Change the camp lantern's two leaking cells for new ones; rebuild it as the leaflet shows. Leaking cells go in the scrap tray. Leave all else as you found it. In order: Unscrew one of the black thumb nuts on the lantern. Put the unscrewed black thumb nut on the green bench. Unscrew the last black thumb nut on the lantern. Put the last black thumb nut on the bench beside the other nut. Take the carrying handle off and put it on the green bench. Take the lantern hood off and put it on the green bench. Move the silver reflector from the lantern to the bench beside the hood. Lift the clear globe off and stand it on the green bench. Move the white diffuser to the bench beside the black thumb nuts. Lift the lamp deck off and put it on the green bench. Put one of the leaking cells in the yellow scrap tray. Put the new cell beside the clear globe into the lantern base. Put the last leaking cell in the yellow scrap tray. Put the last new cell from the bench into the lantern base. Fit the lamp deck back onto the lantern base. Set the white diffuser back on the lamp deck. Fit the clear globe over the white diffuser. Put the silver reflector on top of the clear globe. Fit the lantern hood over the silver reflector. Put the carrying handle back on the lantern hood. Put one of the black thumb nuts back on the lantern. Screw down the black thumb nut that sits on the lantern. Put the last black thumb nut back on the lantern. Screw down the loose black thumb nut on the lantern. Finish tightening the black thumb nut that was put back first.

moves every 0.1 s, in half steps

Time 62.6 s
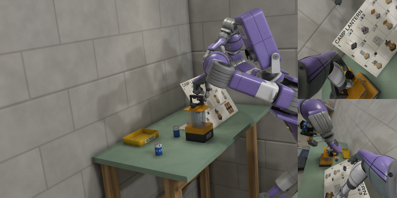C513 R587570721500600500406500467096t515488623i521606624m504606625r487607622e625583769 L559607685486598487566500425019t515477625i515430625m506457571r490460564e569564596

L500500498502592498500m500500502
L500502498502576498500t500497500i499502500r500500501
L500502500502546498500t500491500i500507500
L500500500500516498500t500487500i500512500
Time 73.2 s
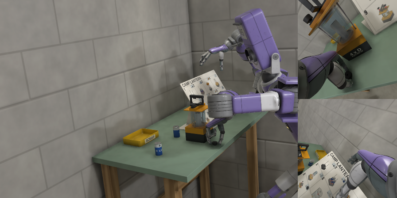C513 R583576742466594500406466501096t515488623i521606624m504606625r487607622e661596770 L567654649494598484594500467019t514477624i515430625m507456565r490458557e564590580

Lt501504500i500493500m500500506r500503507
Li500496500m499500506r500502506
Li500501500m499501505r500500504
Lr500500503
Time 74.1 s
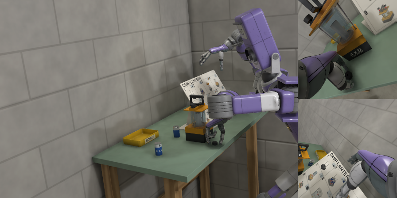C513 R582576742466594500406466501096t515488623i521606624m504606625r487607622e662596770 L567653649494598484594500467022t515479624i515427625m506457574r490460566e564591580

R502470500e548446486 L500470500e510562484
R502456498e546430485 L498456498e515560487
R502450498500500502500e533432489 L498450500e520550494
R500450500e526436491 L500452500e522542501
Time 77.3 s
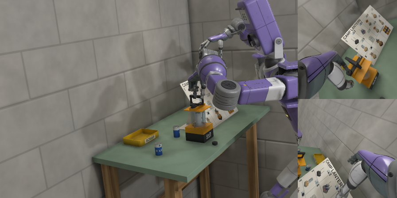C513 R583560742465594501406465501096t515488623i521606624m504606625r487607622e676570765 L552598662496600498545500411020t515478624i516429625m506457574r490460566e569577571

L473512523503536495500
L473512521503536497500
L475516519503530497500
L480518516500520498500
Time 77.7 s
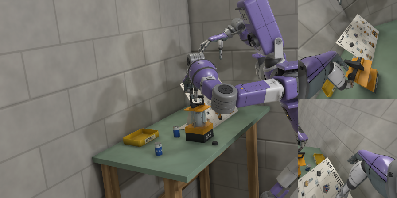C513 R583560742465594501406465501096t515488623i521606624m504606625r487607622e676570765 L546601666499600500523501403020t515478624i516429625m506457574r490460566e567582576

L487516512500510500500
L493508505500504500500
hold
L500500500
hold
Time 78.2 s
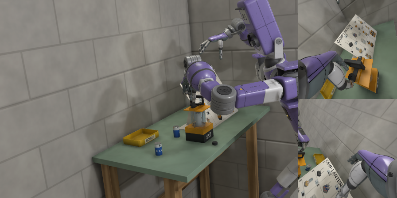C513 R583560742465594500406465501096t515488623i521606624m504606625r487607622e676570765 L545603667500600500519500402020t515478624i516429625m506457574r490460566e567583578

hold
L500520500
L500538500t500496500i500504500m500500499r500500499
L500530500t500499500i500501500m500499500r500500499
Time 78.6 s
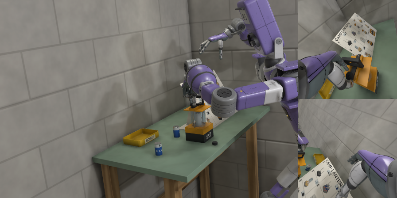C513 R583560742465594500406465501096t515488623i521606624m504606625r487607622e676570765 L545608667500600500519500402018t515476624i516431625m506457574r490460566e567586577

L500510500500496500500t500494500i500506500m500499500r499500500
L500502500500490500500t500490500i500510500m500500501r500500501
L500500500500482500500t500490500i500511500e502490492
L500500500500472500500t500498499i500502499
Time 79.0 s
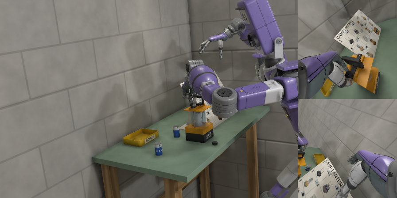C513 R583560742465594500406465501096t515488623i521606624m504606625r487607622e676570765 L545608667500600500530500404012t515473625i515435626m506456575r490460566e568586576

L498502500500466500500t501492497i501507496m500500497r500500497
L498502500500462500500t502486495i502514494
L500500500500460500500t502485496m500500497r500500497
L500498500500458500500t503484496i502514496m500500497r500500497
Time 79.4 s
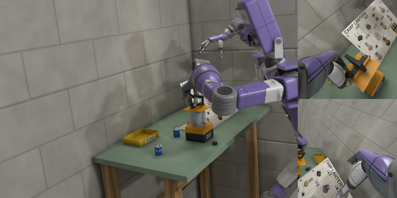C513 R583560742465594500406465501096t515488623i521606624m504606625r487607622e676570764 L545608667500600500556500417010t514472624i515437624m506456571r490460563e568584576

L500498500500454500500m500500497r500500497
L500500500500454500500m500500497r500500497
L500500500500460500500m500500497r500500497
L500500500500474500500
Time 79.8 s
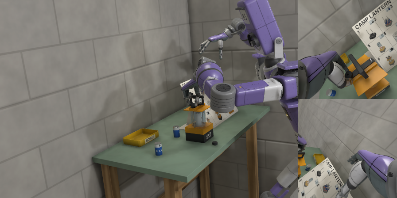C513 R583560742465594501406465501096t515488623i521606624m504606625r487607622e676570764 L545608667500600500578500438010t514471624i515437625m506456567r490460559e567582578

L500500502500488500500m500500497r500499498
hold
Li502513496m500500497r500499498
L500500500
hold
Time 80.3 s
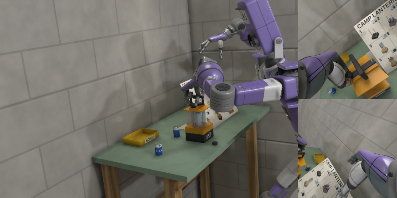C513 R583560742465594500406465501096t515488623i521606624m504606625r487607622e676570765 L545608667500600500580500440010t514472624i516437625m507456564r490459557e566581579

L500500500500494500500t504485496m500499499r500498499
L500500500500472500500e497484516
L500500500500444500500t504486496i502512496
L500498502500420500500i501511497e490472555
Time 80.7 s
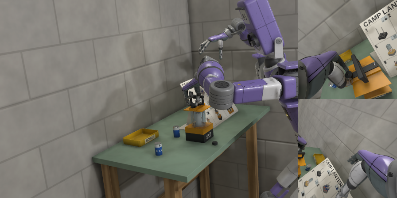C513 R583560742465594501406465501096t515488623i521606624m504606625r487607622e676570764 L545608667500600500591500459011t515472624i516437625m507455563r490457556e566579583

L500498502500408500500e495434571
Re500500500 L502498502500408500500e504408568
L500498500500420502500t503490498i502508498e511412562
L500498500498452500500t501497499i501503499e512440541
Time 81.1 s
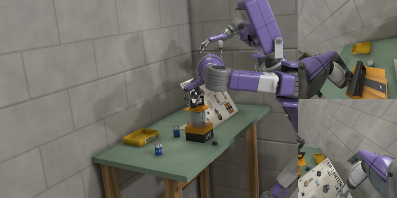C513 R583560742465594501406465501096t515488623i521606624m504606625r487607622e676570765 L545608667499600501598500522011t514472624i515436625m507455563r490457555e566563596

L500498500498482500500t500501500i500499500e508466518
L498498500500496500500t500501500
Lt500502500i499499500
Lt501502500i500498500
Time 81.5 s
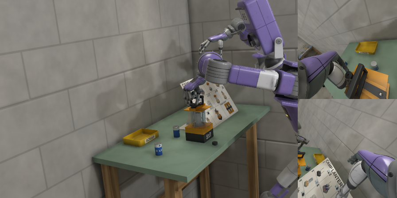C513 R583560742465594501406465501096t515488623i521606624m504606625r487607622e676570765 L545608667500600500595500530015t514474624i515435625m507455563r490457555e567559599

Lt501503500i500497500
Li500497500m500500502r500501502
L500500500500512500500i500497500m500501506r500501505e502492488
L500500502500538500500m500502507r500501505e503490466
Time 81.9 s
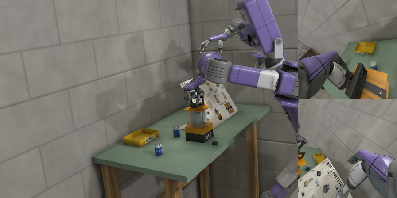C513 R583560742465594500406465501096t515488623i521606624m504606625r487607622e676570765 L545608667500600500597500523018t515477624i515431625m507456567r490458559e567558598

L500500500500566500500m500501507r500501505
L500500498500588500500i500499500m500500502r500501505e504512421
L500502500500600500500m500500502r500501504
L502500500500604500500m500500502r500501503
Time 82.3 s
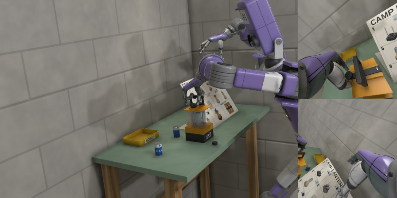C513 R583560742465594500406465501096t515488623i521606624m504606625r487607622e676570765 L545608667500600499591500458019t515477624i515429625m507457572r490459565e568561583

L502500500500604498500e508540434
L500500500502602498500m500500502
L498500500502592500500
L498500500502582500500
